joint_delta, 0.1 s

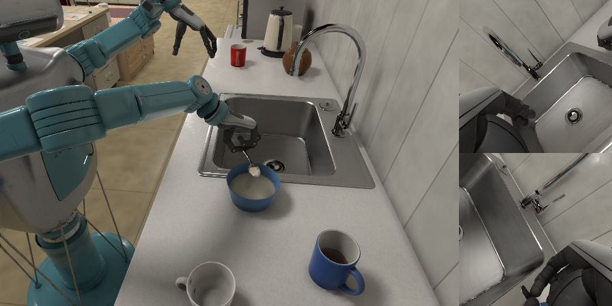R joints 126 7 -116 78 -107 52 -120, 656 4 81, 19 -11 -98, 92 36 14, 0, tips 18 36 106, 19 54 108, 6 38 69. L joints 122 59 -64 113 86 -103 52, 473 277 249, 0 0 -100, -100 0 0, 96, tips 15 12 123, 21 -106 124, 4 -106 125. Torso joints 220. Camera 651 -619 560, -5 79 -61, 100 8 3

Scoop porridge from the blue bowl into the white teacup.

R500498500501500502502500t500505498i500496497m500500500
